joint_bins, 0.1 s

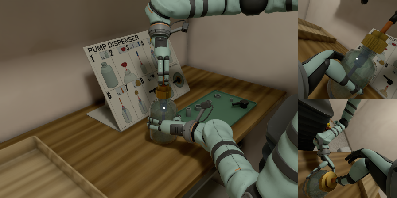R joints 82 16 -69 55 143 -93 -49, 464 74 232, 0 0 -100, -59 81 0, 55, tips 13 5 104, 20 73 105, 5 73 105. L joints 10 13 -46 89 99 58 -26, 479 60 79, 79 -56 -24, -58 -81 0, 81, tips 13 14 101, 18 -82 106, 4 -81 106. Torso joints 357. Base. Camera 44 629 513, 58 -68 -45, -76 -64 -2

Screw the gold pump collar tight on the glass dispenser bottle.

127 128 128 127 127 128 127 173 128 128 128 128 128 128 128 128 128 128 128 128 128 128 128 128 216 128 128 128 128 128 128 128 128 128 128 128 128 128
